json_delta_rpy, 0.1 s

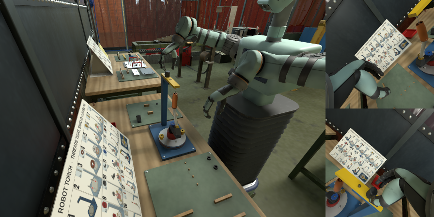R 519 -100 392, 2 15 -99, 100 0 2, 32, tips 13 17 104, 20 61 106, 5 62 105. L 458 208 313, 0 0 -100, -100 -1 0, 32, tips 13 -17 104, 20 -62 105, 5 -62 105. Base. Camera 781 569 624, -28 -79 -55, -95 32 1

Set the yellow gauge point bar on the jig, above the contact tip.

{"right": {"position": {"x": -14.9, "y": -9.4, "z": 4.1}, "grip": 0.40}, "left": {"grip": 0.39}}
